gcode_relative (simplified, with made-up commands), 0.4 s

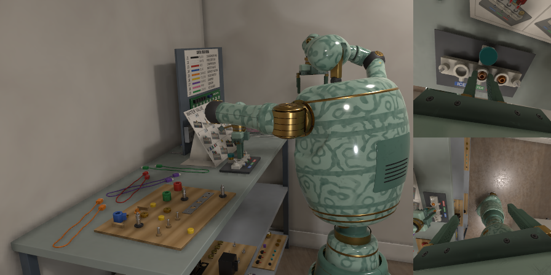R 408 -236 332, 0 0 -100, -57 -82 0, 110. L 555 81 52, 0 -1 -100, 60 -80 1, 22. Base. Camera -752 1056 537, 83 -51 -23, -53 -85 -6

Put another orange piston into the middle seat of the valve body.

T2 G91 G1 X-1.2 Y1.6 Z15.0 A0.0 B0.0 C0.0 S21.3
